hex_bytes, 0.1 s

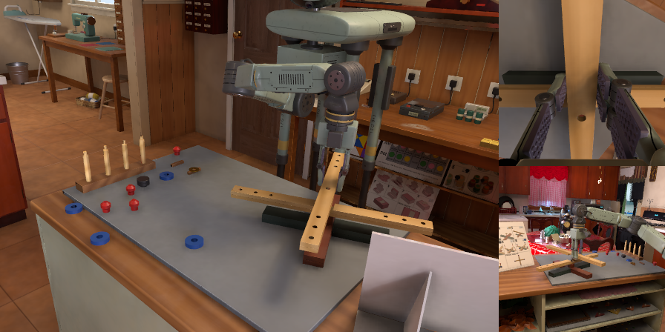R 214 430 893, 0 100 0, 95 0 -31, 34. Base. Camera 556, 2 41 91, 100 -4 0

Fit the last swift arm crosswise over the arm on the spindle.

801806804800800800FFA800800800
